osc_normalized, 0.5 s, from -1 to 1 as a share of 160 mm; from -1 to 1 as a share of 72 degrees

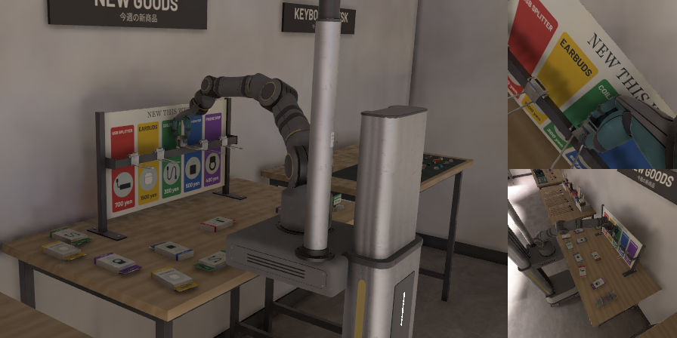R 658 -184 262, 6 0 -100, 100 6 6, 13, tips 13 25 105, 18 51 105, 4 50 105. Base. Camera -682 1275 622, 57 -79 -22, -81 -59 3

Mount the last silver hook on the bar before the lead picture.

[0.001, 0.002, -0.124, 0.000, 0.000, 0.000, 1.00, 0.000, 0.000, 0.000, 0.000, 0.000, 0.000, 0.000, 0.000, 0.000, 0.000, 0.000, 0.000]
